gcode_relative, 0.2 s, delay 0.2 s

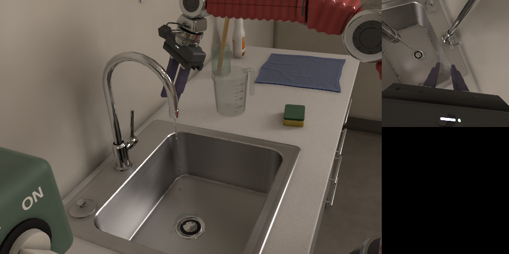R 768 -21 1095, 32 16 -94, 82 -54 19, 36. Camera 274 803 1581, 40 -75 -52, -90 -43 -7

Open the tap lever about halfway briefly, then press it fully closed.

G91 G1 X19.0 Y8.4 Z-3.4 A4.3 B0.1 C-5.3 S35.8
